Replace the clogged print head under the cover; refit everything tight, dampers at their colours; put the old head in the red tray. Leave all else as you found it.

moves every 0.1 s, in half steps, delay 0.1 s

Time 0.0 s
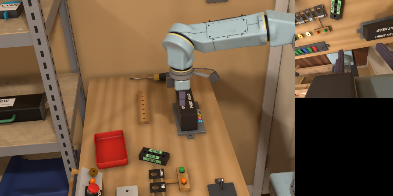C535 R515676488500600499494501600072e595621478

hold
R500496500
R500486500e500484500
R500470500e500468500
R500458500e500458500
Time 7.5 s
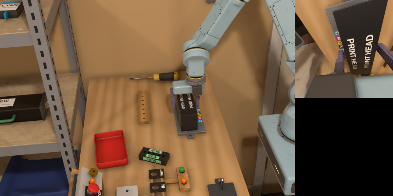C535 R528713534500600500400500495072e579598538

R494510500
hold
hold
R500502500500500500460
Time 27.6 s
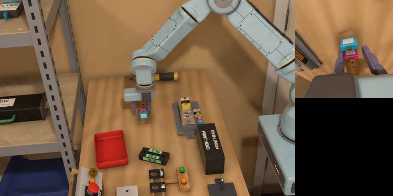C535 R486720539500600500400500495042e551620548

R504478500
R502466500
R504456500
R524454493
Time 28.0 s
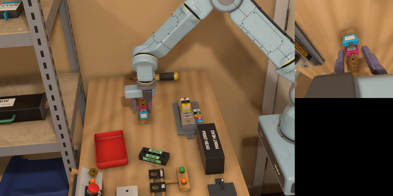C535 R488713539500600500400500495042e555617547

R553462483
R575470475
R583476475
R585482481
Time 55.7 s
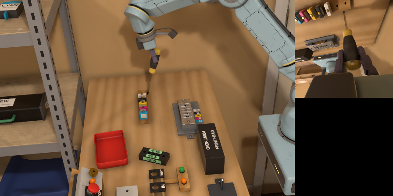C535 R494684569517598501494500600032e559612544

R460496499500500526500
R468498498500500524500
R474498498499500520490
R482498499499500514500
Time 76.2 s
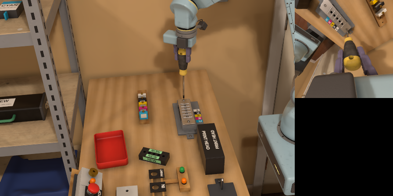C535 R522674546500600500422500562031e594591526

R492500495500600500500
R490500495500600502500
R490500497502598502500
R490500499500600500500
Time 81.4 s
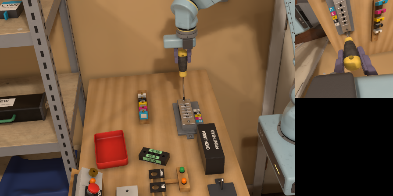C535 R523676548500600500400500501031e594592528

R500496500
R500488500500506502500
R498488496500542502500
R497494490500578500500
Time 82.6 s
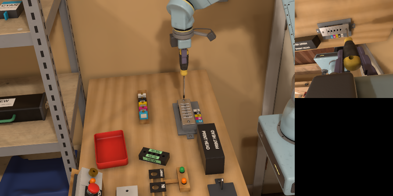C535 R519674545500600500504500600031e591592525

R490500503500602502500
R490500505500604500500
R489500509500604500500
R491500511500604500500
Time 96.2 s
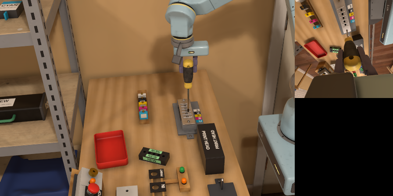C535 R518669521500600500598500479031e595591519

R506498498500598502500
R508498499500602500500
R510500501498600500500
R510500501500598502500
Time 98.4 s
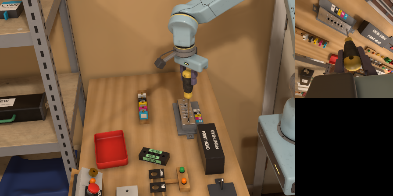C535 R519676519500600500584500445031e593591519

R495510488500396498500
R499510488500394498500
R501510488500394500500
R503508488500394498500
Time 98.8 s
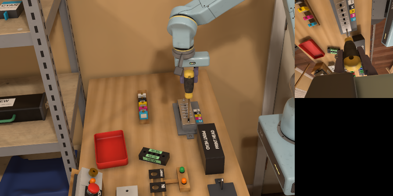C535 R518676517500600500598500519031e592591519

R505508488500394498500
R507506490500396498500
R509506491500394498500
R512506493500394500500
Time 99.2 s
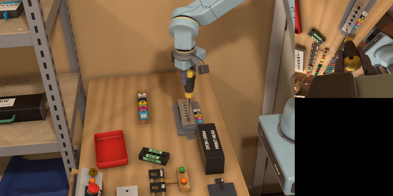C535 R520676515500600500556500583031e593591520

R512506497500396500500
R512506497500398498500
R510506499500398498500
R512506503500400500500
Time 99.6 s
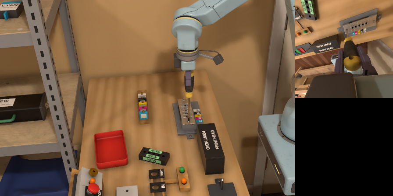C535 R522676514501600500483500598031e595591520

R512506505500402500500
R510506505500402500500
R506504508500402500500
R507504510500402500500
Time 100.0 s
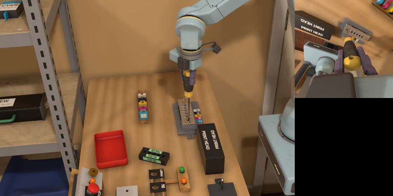C535 R524676515501600500421501562031e597590521

R505504510500406500500
R503504510500404502500
R501504510500402500500
R499504510500410500500
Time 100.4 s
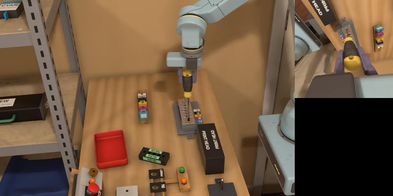C535 R525676518501600500401501487031e598590522

R498504506500442500500
hold
R500504500500496502500
hold
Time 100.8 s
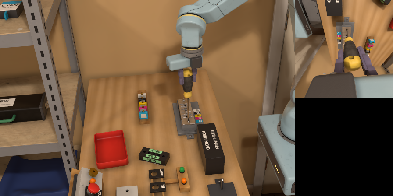C535 R525676518500600500404500471031e598590522

hold
R498496500
R498488500500506500500
R500488496500540500500
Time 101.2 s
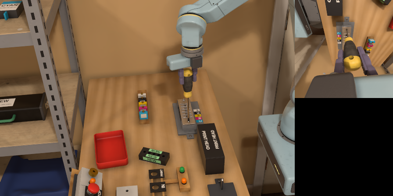C535 R525675518500600500404500473031e598590522

R501496490500576502500
R499500488500590502500
R497500490500592500500
R495500490500594500500
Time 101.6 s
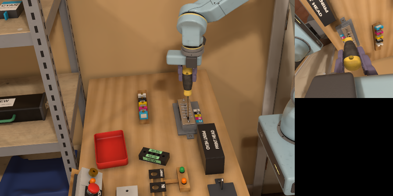C535 R525675516500600500409500542031e598590521

R493500490500596500500e492502504
R493498490500596500500
R490500495500594500500
R490500495500596500500
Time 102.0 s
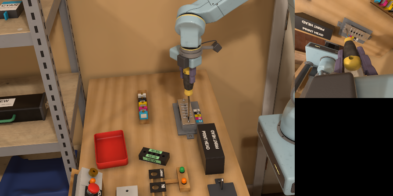C535 R523675515500600500451500587031e597590521

R488500497500600500500
R490500501500598500500
R490500501500598500500
R488500503500602500500
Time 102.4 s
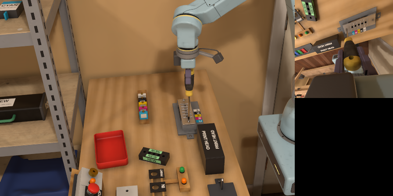C535 R521675514500600500524500597031e595591521

R488500505502602500500
R491500509502602500500
R493500510500604502500
R495500510500604502500
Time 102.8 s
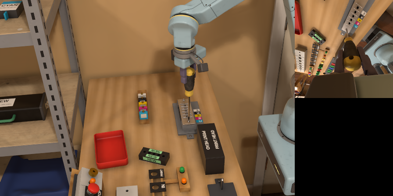C535 R519675516500600500585500552031e593591520

R497500510500604500500
R499500512500604500500
R503500512500602500500
R505500512500602502500
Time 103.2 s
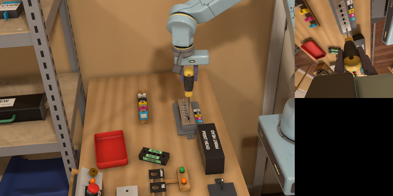C535 R518675518500600500597500477031e593591519

R505500510500602502500
R507498510500604500500
R510498507500604500500
R510500505500596502500
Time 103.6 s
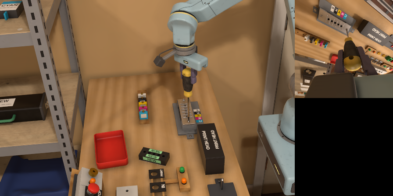C535 R520675520500600500553500415031e594591518

R506502504500560502500
R502504500
R500508500
R500512500500492500500
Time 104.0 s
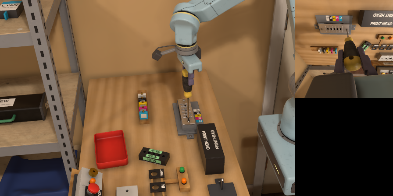C535 R521676521500600500530500405031e594591518

R496510498500458500500
R492506495500418498500
R490506493500400498500e489504513
R491506491500396498500
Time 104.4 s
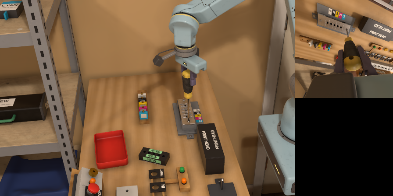C535 R519676520500600501578501437031e593591519

R495506490498396498500
R495506488500392498500
R499506488500396498500
R501506488500396498500
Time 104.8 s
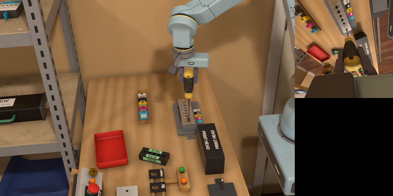C535 R518676517500600500599500511031e592592520

R503506488500398498500
R505506490500396498500
R507506492500396500500
R510506493500396500500
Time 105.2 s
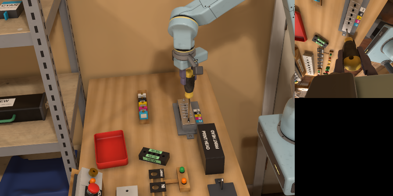C535 R520676515500600500564500577031e593591521

R510506493500396500500
R510506495500396500500
R510506497500398500500
R510506499500398500500
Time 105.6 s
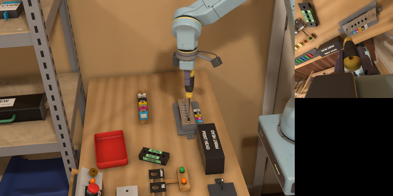C535 R522676514501600500492500600031e594591521

R510506503500400500500
R510506505500400502500
R510506505500402502500
R508506507500402500500
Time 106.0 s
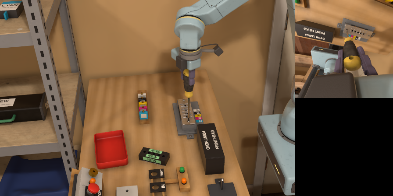C535 R524676515500600500427500569031e597590522

R505506510500402500500
R505506510500404500500
R503506510500406502500
R501506510500406500500
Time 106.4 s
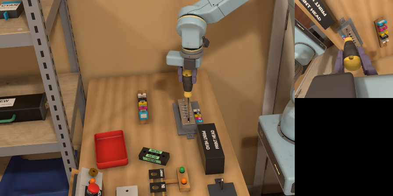C535 R525676517500600501400500505031e598590522

R499506510498412500500
R498506506498444500500
R498506502500480502500
hold
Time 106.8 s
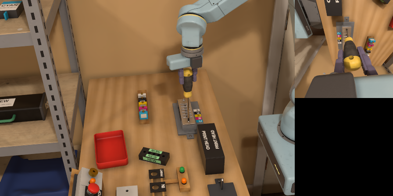C535 R525676518500600501404500472031e598590523

R498506500498498500500
hold
hold
R500496500
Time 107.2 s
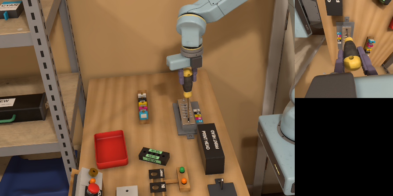C535 R525676519501600500404501471031e598590523

R500488498500506502500
R500488494500540502500
R499496490500574500500
R497500490500592500500
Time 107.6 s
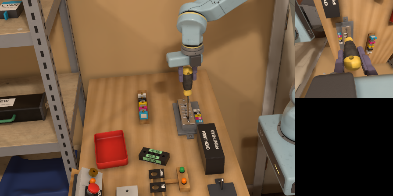C535 R525675517500600500400500500031e599590522

R497500490500592500500
R497498490500594500500
R493500490500596500500
R492500493500596500500
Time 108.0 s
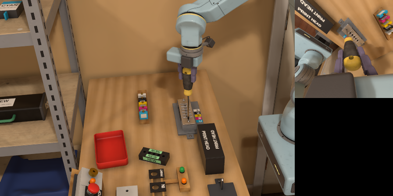C535 R524674515500600500423500564031e598590521

R492500493500598500500
R490500495502596500500
R490500497502596500500
R490500499500598500500e490502505
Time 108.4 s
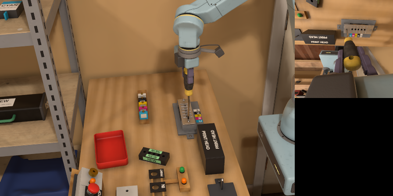C535 R522674514500600500486500599031e596591521

R490500503500600502500
R488500505500604502500
R488500503500604500500
R490500507500602500500
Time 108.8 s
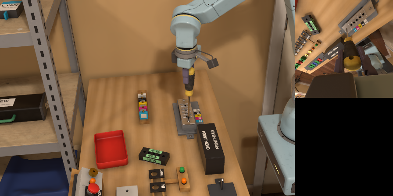C535 R519674515500600500566500575031e594591521

R493500510500602500500
R495500510500604500500
R497500512500604500500
R499500512500604502500
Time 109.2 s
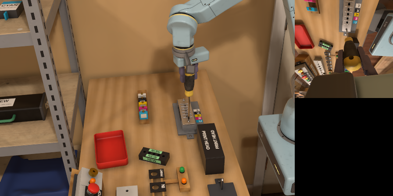C535 R518675517500600500599500516031e592591520

R503500512500604502500
R505500512500602500500
R505500510500604500500
R507500510500604500500
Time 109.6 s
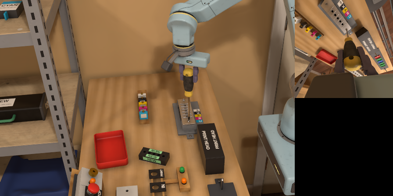C535 R519675520500600500581500442031e593591519

R510498507500602502500
R510498505500596502500
R506502504500558500500
R502506502500522500500
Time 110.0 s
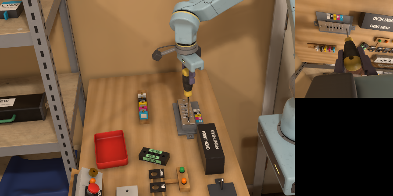C535 R521675521500600500530500404031e595591518

R500510500
R500512498500492500500
R496508498500456500500
R492506495500418500500
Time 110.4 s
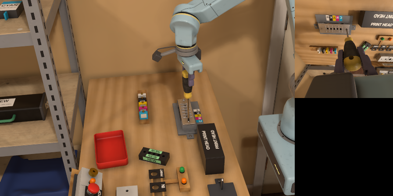C535 R520676521500600500542500409031e594591518

R490506493500400498500
R491506491500394498500e489504513
R493506490500394498500
R495506490500396498500
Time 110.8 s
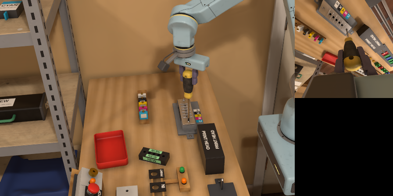C535 R519676519500600500593500463031e592591520

R497506488500396498500
R501506488500396500500
R503506488500394500500
R505506490500394500500
